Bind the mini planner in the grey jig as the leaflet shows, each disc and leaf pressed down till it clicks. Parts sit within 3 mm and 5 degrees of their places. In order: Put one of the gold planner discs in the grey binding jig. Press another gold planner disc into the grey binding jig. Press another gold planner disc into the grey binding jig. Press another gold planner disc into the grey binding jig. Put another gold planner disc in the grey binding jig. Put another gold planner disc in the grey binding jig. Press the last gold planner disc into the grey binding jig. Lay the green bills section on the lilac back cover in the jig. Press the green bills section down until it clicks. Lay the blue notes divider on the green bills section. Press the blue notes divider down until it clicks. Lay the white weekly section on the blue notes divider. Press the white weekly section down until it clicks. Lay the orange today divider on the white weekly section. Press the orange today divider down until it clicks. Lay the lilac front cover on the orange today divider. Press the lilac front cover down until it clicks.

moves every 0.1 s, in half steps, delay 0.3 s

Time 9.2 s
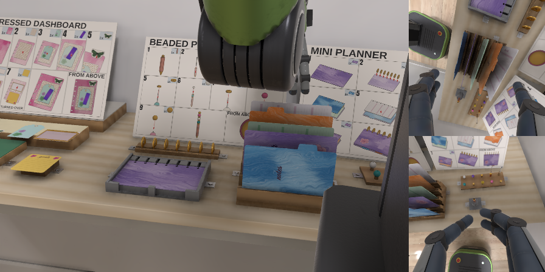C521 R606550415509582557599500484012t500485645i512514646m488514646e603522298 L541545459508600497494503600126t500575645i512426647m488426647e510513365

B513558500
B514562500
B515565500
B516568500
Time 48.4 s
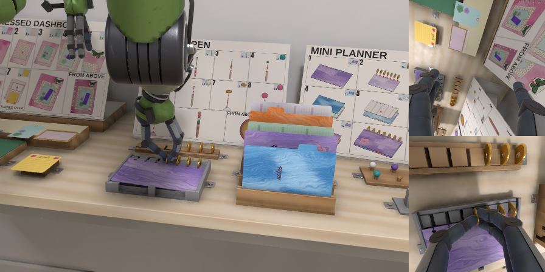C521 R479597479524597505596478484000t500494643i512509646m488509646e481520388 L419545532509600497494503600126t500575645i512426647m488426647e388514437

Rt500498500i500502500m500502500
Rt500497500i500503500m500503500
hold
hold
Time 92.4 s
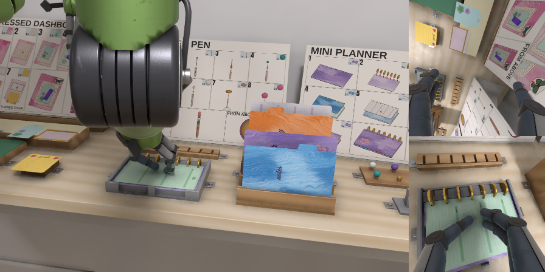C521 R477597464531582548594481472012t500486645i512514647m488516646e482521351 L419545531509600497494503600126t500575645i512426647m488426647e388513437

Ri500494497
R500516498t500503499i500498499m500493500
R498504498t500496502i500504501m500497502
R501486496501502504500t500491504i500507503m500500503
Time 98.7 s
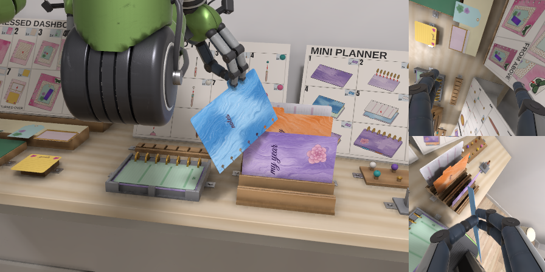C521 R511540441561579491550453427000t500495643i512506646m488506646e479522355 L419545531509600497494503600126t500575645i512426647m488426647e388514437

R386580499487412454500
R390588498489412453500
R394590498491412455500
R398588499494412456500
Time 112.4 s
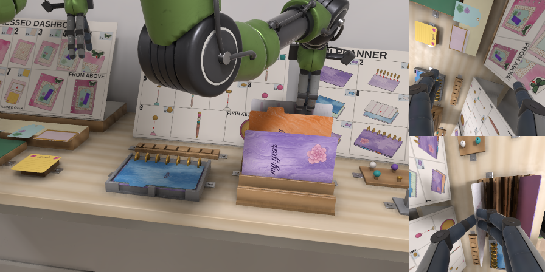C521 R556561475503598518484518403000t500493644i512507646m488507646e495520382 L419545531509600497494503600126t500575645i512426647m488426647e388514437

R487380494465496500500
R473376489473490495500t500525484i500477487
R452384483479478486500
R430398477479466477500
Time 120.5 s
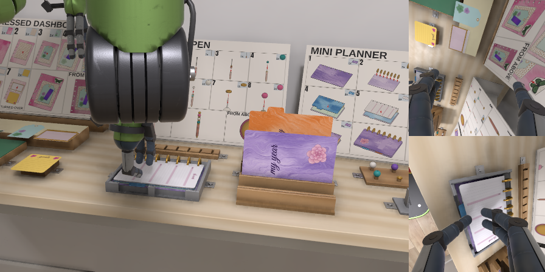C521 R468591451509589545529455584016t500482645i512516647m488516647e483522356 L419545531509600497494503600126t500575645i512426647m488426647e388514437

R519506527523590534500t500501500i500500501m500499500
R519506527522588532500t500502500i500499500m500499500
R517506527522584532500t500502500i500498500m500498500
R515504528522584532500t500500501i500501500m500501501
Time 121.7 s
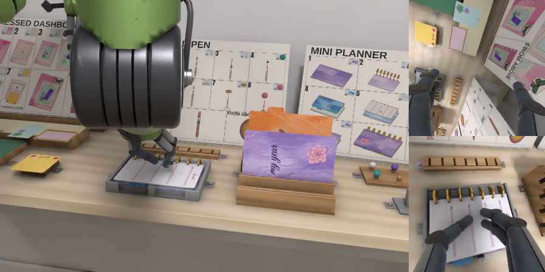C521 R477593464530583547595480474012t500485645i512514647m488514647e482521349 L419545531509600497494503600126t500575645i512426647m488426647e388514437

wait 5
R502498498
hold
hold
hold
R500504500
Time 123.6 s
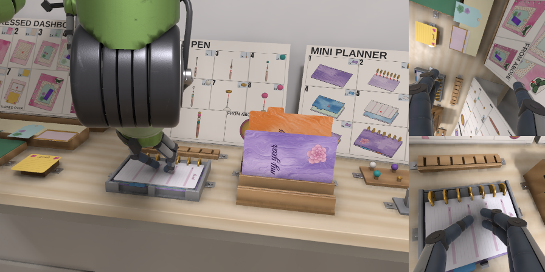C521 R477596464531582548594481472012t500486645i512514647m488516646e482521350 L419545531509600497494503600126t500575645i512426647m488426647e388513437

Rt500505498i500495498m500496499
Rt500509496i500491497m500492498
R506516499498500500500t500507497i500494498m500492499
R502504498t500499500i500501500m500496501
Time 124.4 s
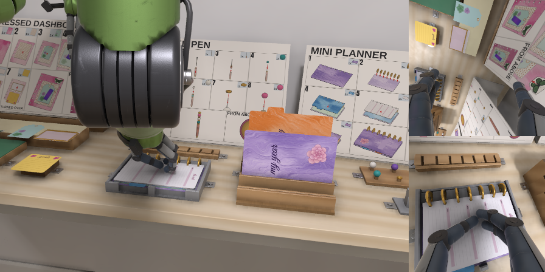C521 R477597464532582548594480472000t500494641i512508644m488514643e482521351 L419545531509600497494503600126t500575645i512426647m488426647e389513437

R600396499495554525500
R620392502493564528500
R629392502495570529500
R633392503496572531500
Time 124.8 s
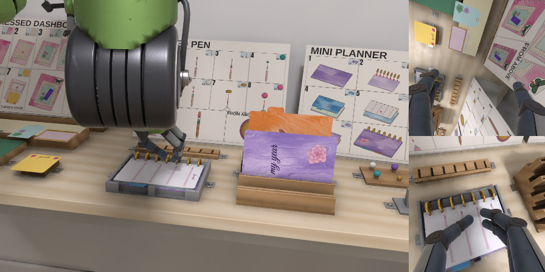C521 R483588465532585543591485462013t500485645i512514646m488516647e481521349 L419545532509600497494503600126t500575645i512426647m488426647e388514437

R637396503496574533500
R641404502498574535500
R649422500501578536500
R659446500504584540500
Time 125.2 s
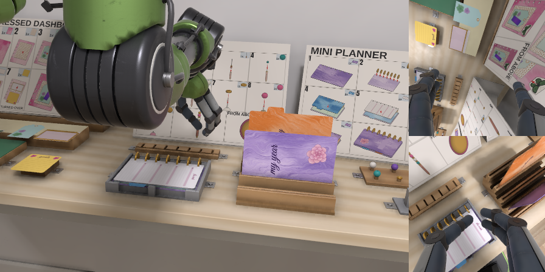C521 R502571465530591529573498432013t500485646i512515647m488515647e478521353 L419545531509600497494503600126t500575645i512426647m488426647e388514437

R667468499506586542500
R667488499508586541500
R648502498509574535500
R614510499507558527500
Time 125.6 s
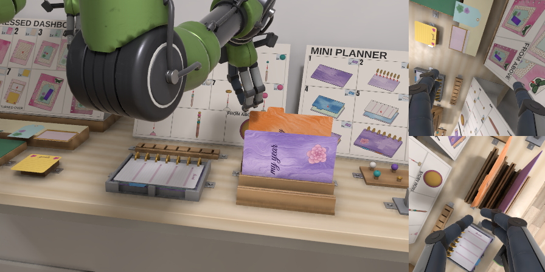C521 R526558465519596518538510408013t500485646i512515647m488515647e480522364 L419545531509600497494503600126t500575645i512426647m488426647e388514437

R573512498505538517500
hold
R514502497
hold
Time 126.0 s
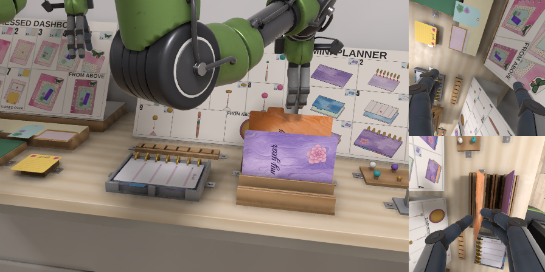C521 R550557465505598517493517402013t500485646i512515647m488515647e489521375 L419545532509600497494503600126t500575645i512426647m488426647e388514437

hold
hold
hold
hold
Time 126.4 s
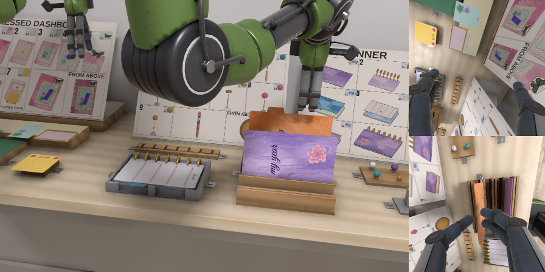C521 R554558465503598518484518403013t500485646i512515647m488515647e491521376 L419545531509600497494503600126t500575645i512426647m488426647e388514437

R498504500
R498508500
R498518500
R500524500
R500530500
R500532500
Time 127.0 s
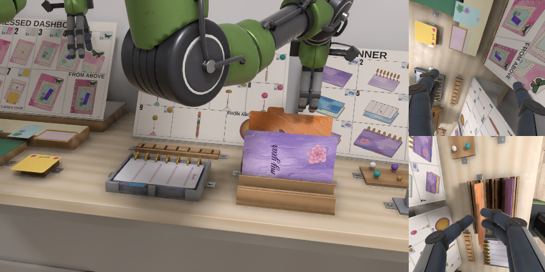C521 R554559465503598518484518403013t500485646i512515647m488515647e491521376 L419545531509600497494503600126t500575645i512426647m488426647e388514437

R500526500
R500520500t500505500i500496500m500496500
Ri500495500m500495500
Rt500506500i500495500m500495500
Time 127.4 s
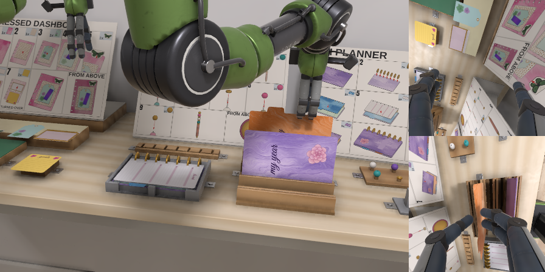C521 R555563466503598518484518403013t500485646i512515647m488515647e491521376 L419545531509600497494503600126t500575645i512426647m488426647e388514437

R498500498t500506500i500495500m500495500
Rt500505500i500495500m500495500
Ri500495500m500495500
Rt500506497i500496498m500496498
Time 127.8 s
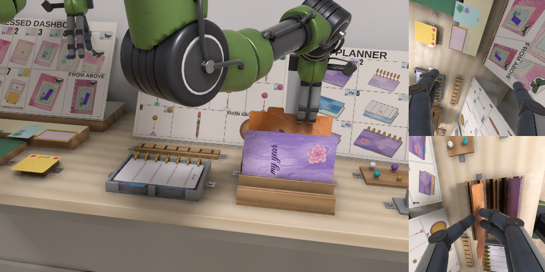C521 R555566466503598518484518403004t500490646i512511647m488511647e491521376 L419545531509600497494503600126t500575645i512426647m488426647e388514437

Rt500518489i500488493m500488493
Rt500527481i500480488m500480488
Rt500528480i500477487m500478487
Rt500526482m500478488
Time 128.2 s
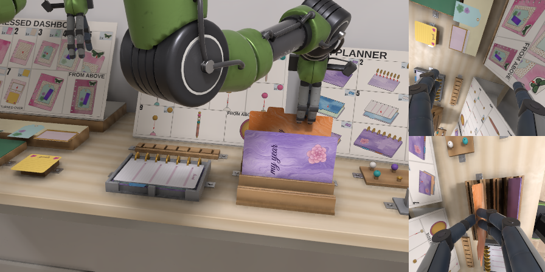C521 R555566466503598518484518403000t500492646i512507647m488508647e491521376 L419545531509600497494503600126t500575645i512426647m488426647e388514437

Rt500526483i500478488
R500496500
R500488500500500500500
R500476498496500501500
R498452498482500503500
R495430497468498504500
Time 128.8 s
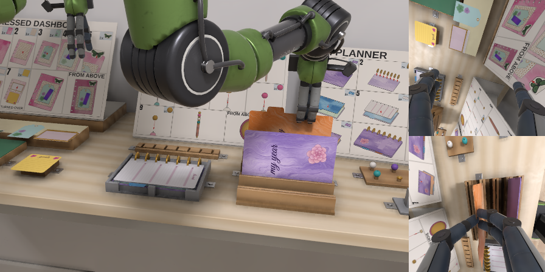C521 R555566466503598518484518403000t500495644i512507646m488507646e491521376 L419545531509600497494503600126t500575645i512426647m488426647e388514437

R487406494460494502500
R472392491456488494500
R442384486462474481500
R413384482466458470500
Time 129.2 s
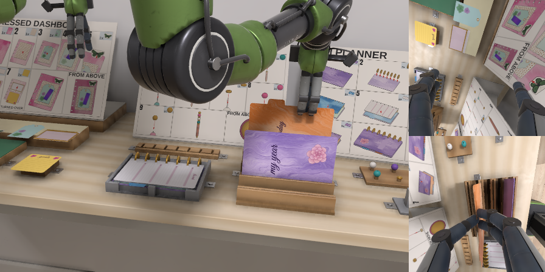C521 R554560466502599510484510402000t500495644i512507646m488507646e493520379 L419545531509600497494503600126t500575645i512426647m488426647e388514437

R388392476470442461500
R375406473473432454500
R368440470475426452500
R368476470474422450500
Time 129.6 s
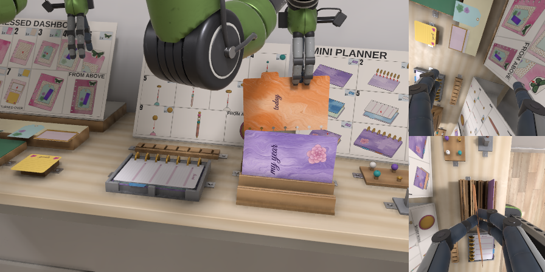C521 R548543464510599489496490401000t500496644i512507646m488507646e495519387 L419545532508600497494503600126t500575645i512426647m488426647e388514437

R372506467474422450500
R376524469476420450500
R376540467480418449500
R376556467482416448500t500524485i500477488m500478488
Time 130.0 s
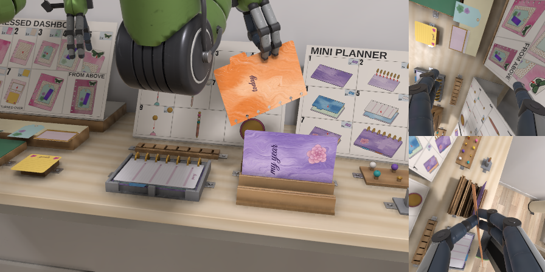C521 R528531460541590486529472408000t500496644i512507646m488507646e486521382 L419545531509600497494503600126t500575645i512426647m488426647e388514437

R378572466484414448500
R382584467484414450500
R386592467486414450500
R390596468487414452500
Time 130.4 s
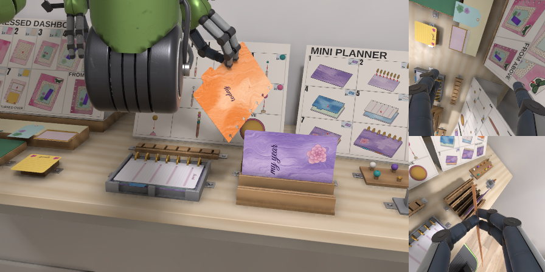C521 R508536456569572501554449433000t500496644i512507646m488507646e481522364 L419545531509600497494503600126t500575645i512426647m488426647e388514437

R394594467489414451500
R398592468491416453500
R403590470493416454500
R411588472493416454500
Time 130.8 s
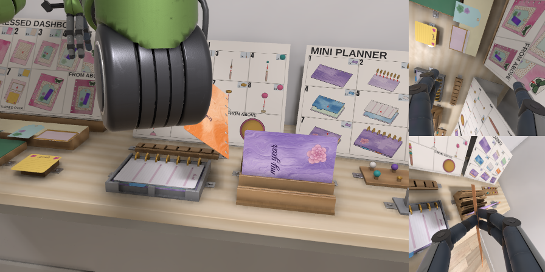C521 R490550451579551532560428467000t500496644i512507646m488507646e488520348 L419545531509600497494503600126t500575645i512426647m488426647e388513437

R430590475495414454500
R452590481495414454500
R477590486497414454500
R492584491498418456500
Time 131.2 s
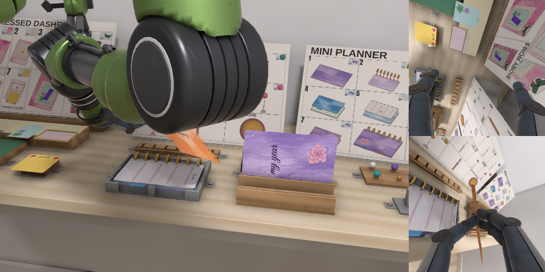C521 R473564448568533566547412497000t500496644i512507646m488507646e499518345 L419545531509600497494503600126t500575645i512426647m488426647e388513437

R500568492499432464500
R503550493499448474500
R501528496499468484500
R501514496
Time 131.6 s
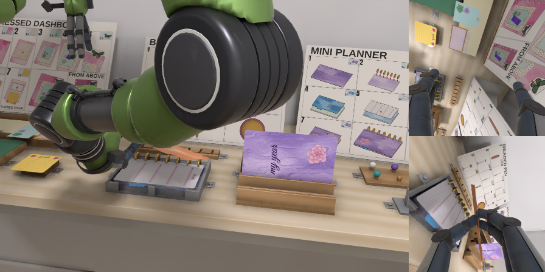C521 R467578446536520591518403514000t500496644i512507646m488507646e505516341 L419545531509600497494503600126t500575645i512426647m488426647e388513437

Ri500477486
hold
hold
hold
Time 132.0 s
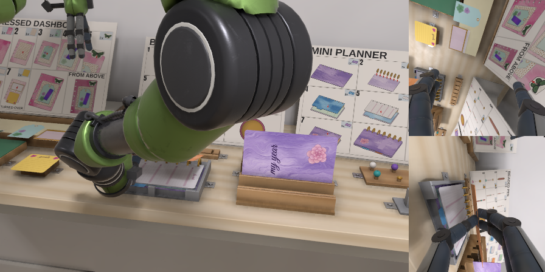C521 R467584446517517597503402517000t500496644i512507646m488507646e505514337 L419545531509600497494503600126t500575645i512426647m488426647e388513437

hold
R500504500498500502500
R501512504
R503522507497502505500
R506530511495502507500
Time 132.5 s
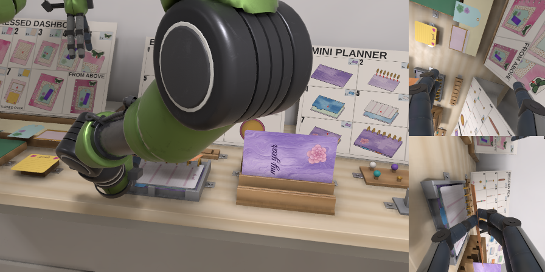C521 R467584446516518597502402517000t500496644i512507646m488507646e505514336 L419545531509600497494503600126t500575645i512426647m488426647e388513437

R507530513
R507526515495500505500
R506516519
R504508522
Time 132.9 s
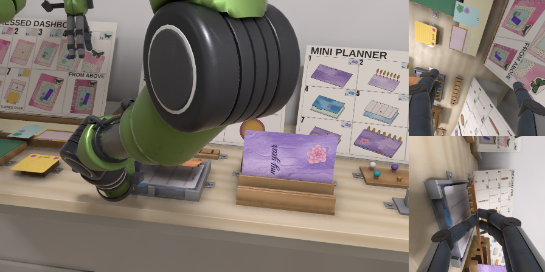C521 R467588447516520597505402519000t500496644i512507646m488507646e503515337 L419545531509600497494503600126t500575645i512426647m488426647e388513437

R503502518
R501500518t500523486m500477487
hold
Rt500525484i500478489m500478489
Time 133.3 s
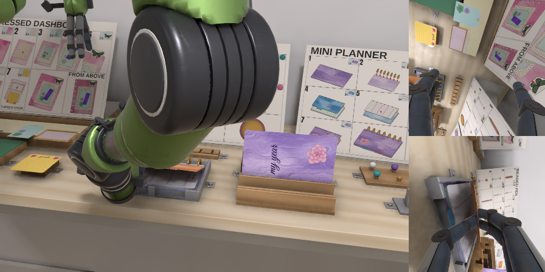C521 R468591450516522596507402521000t500496643i512507645m488507645e499516337 L419545531509600497494503600126t500575645i512426647m488426647e388513437

hold
hold
hold
R500502512
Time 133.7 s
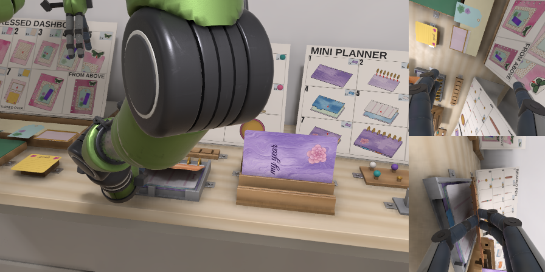C521 R468590450516522596507402521000t500496643i512507645m488507645e498516337 L419545531509600497494503600126t500575645i512426647m488426647e389513437

R501502508
R500502498
R498500490
R497494482
R496484478
R496470476
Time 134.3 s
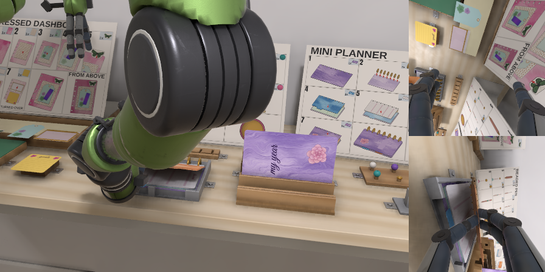C521 R468591450516522596507402521000t500496643i512507646m488507646e498516337 L419545531509600497494503600126t500575645i512426647m488426647e389513437

R496462480
R498464488
R499474494
R498484498
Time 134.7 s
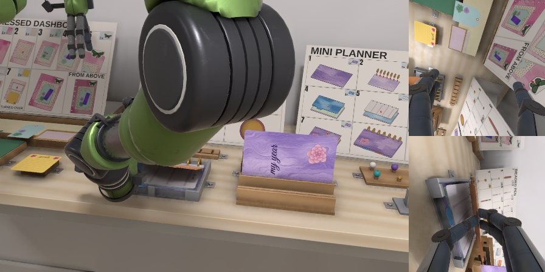C521 R468588447516522596507403521000t500496643i512507646m488507646e501515336 L419545532509600497494503600126t500575645i512426647m488426647e389513437

hold
hold
hold
hold
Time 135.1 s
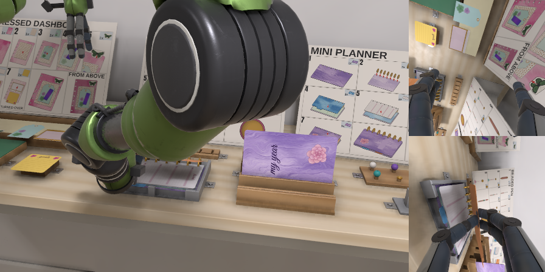C521 R467584446516522596507403521000t500496643i512507646m488507646e504514334 L419545531509600497494503600126t500575645i512426647m488426647e389513437

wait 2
R500504498502500500500
R498510500
R497520505504500497500
R497528507503500495500
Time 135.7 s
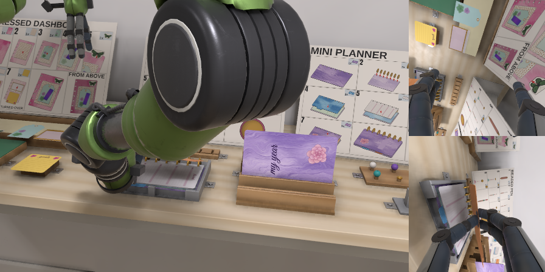C521 R467584446516522596507403521000t500496643i512507646m488507646e504514334 L419545531509600497494503600126t500575645i512426647m488426647e388513437

R496530513505500495500
R497528515503500495500
R499520518
R501510518
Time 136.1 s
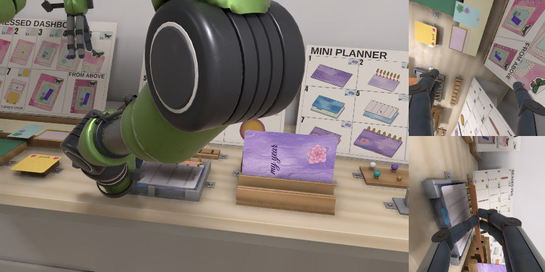C521 R467586447516520597506402520000t500496643i512507646m488507646e503514336 L419545531509600497494503600126t500575645i512426647m488426647e388513437

R503504514
R502500510
R501500506
hold
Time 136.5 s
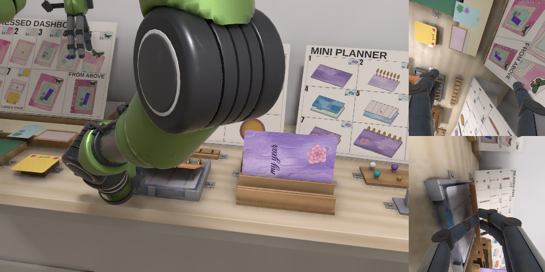C521 R467590450517519597504402518000t500496643i512507646m488507646e500516339 L419545531509600497494503600126t500575645i512426647m488426647e388513437

hold
hold
hold
hold
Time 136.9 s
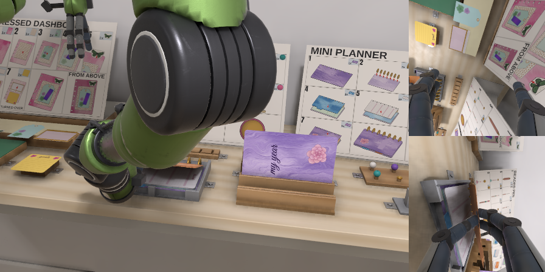C521 R467590451516519597504402518000t500496643i512507646m488507646e499516339 L419545531509600497494503600126t500575645i512426647m488426647e388513437

R499502496492500500500t500520488i500481491m500482491
R500506498484500501500t500515492i500486493m500486493
R502510498468500504500t500511495i500490495m500490495
R502514498454500507500t500508497i500492497m500492497
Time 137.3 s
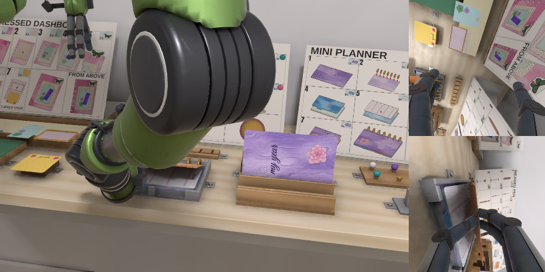C521 R468590451517519597504402519000t500496643i512507646m488507646e498517339 L419545532509600497494503600126t500575645i512426647m488426647e388513437

R500512500445500510500t500507497i500494497m500493497
R498510500439500512500t500506498i500495499m500494498
R499506504437500512500t500505498i500496499m500495498
R499502506433500513500m500496499
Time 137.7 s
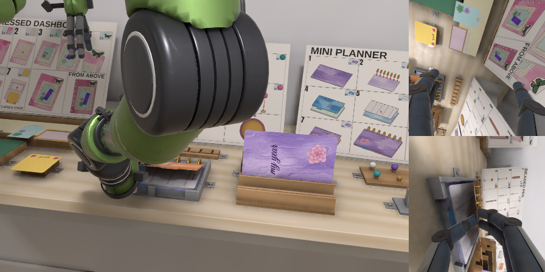C521 R468592451516533593505405532000t500495644i512508646m488508646e496517338 L419545531509600497494503600126t500575645i512426647m488426647e388513437

R501498508433500513500i500497499m500497499
R502494510435500512500t500505498i500498499m500498499
R501494508441500509500t500503499i500499500m500499500
R501494506451500507500t500502499i500501500m500501500
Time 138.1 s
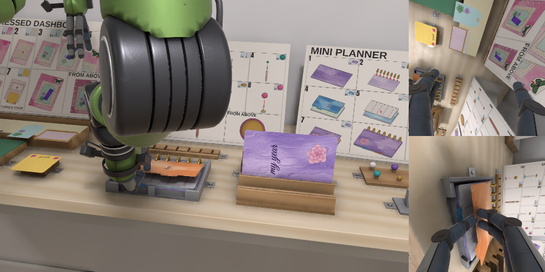C521 R468594451513563577511422562000t500492645i512508646m488508646e490519342 L419545531509600497494503600126t500575645i512426647m488426647e389513437

R500496502464500505500t500502498i500502500m500502500
R501498496478500504500t500502497i500504500m500504500
R500500490488500502500t500501498i500505501m500505501
R500498488t500496498i500509501m500509501
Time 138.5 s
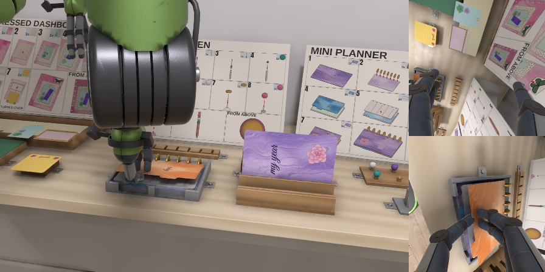C521 R468594451509585552514447584004t500487648i512508646m488508646e484521354 L419545531509600497494503600126t500575645i512426647m488426647e389513437

R499490486t500495499i500509501m500509501
R500482488500504502500t500498499i500502500m500502500
R501478496503518507500t500501500i500498500m500498500
R505478505508536513500i500496500m500496500
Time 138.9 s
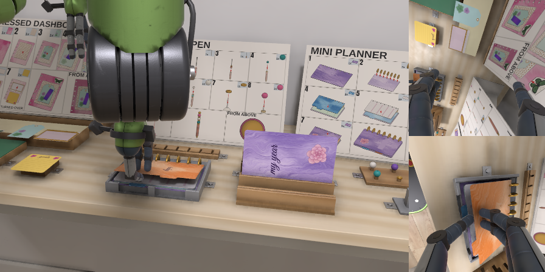C521 R468594450507590544515455588010t500486646i512513646m488514646e483522357 L419545532509600497494503600126t500575645i512426647m488426647e388514437

R511486514514554520500
R514494520517568525500
R517500523520578531500
R519504527520586533500
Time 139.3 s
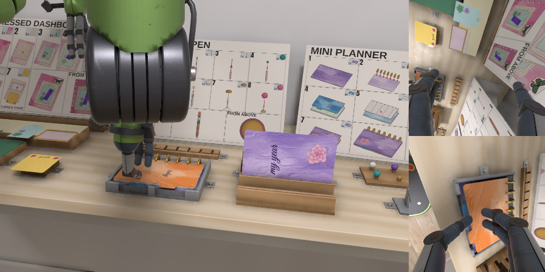C521 R468591450508589545523455586014t500484645i512515647m488516647e483522356 L419545531509600497494503600126t500575645i512426647m488426647e388514437

R520506529523588534500
R520506529523590534500
R517506527523588534500
R517504527522584532500
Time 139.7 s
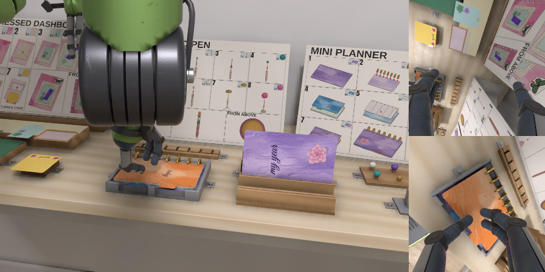C521 R470590454514586549562454564013t500485645i512514647m488514647e482521352 L419545531509600497494503600126t500575645i512426647m488426647e388514437

R517504527522582532500
R517506527520580531500
R514504522517568527500
R509502517514550520500
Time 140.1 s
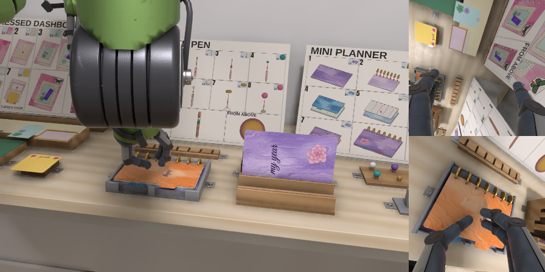C521 R474592459523584550591464519013t500485645i512514647m488514647e482521350 L419545531509600497494503600126t500575645i512426647m488426647e388514437

R504502509508530513500
R501500504505514505500
R500500500
hold
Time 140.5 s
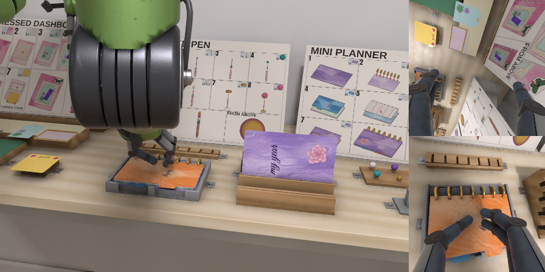C521 R476592463530583547595478478013t500485645i512514647m488514647e482521349 L419545531509600497494503600126t500575645i512426647m488426647e388514437

hold
hold
R500498498
hold
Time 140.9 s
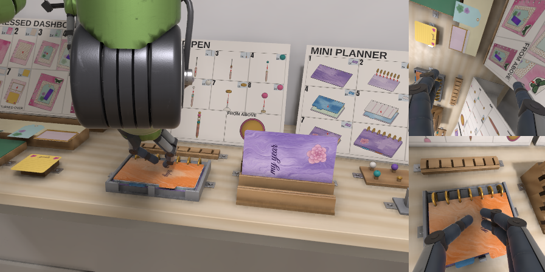C521 R477593464531583547594481472013t500485645i512514647m488514647e482521349 L419545531509600497494503600126t500575645i512426647m488426647e388514437

hold
R500504500
R502512500
R502522502
R502530502
R502530502
R502526500
